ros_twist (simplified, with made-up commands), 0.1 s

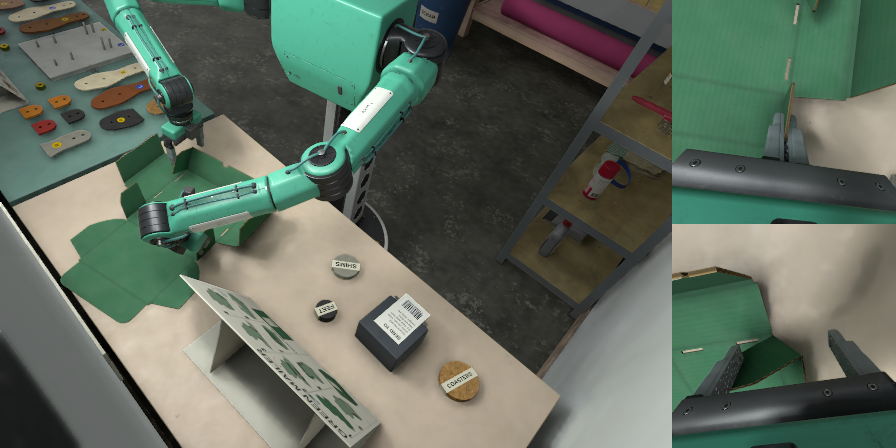R 410 -265 57, -1 0 -100, -100 -6 1, 100. L 619 -3 48, -51 -2 -86, -6 100 1, 2. Base. Camera 1066 580 987, -58 -29 -76, -55 83 11

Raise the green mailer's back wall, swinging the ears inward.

right_twist: {linear: {x: -0.014, y: 0.101, z: -0.002}, angular: {x: 0.00, y: 0.00, z: 0.00}}
right_gripper: {position: 0.100}
left_twist: {linear: {x: 0.000, y: 0.000, z: 0.000}, angular: {x: 0.00, y: 0.00, z: 0.00}}
left_gripper: {position: 0.000}
cmd_vel: {linear: {x: 0.000, y: 0.000}, angular: {z: 0.00}}
